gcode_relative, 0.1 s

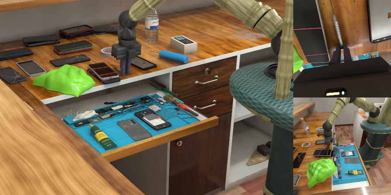R 624 282 131, 14 -1 -99, 0 -100 1, 10. Camera -934 1242 869, 75 -51 -42, -56 -83 1

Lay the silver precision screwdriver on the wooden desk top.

G91 G1 X0.0 Y0.0 Z0.0 A0.0 B0.0 C0.0 S20.4
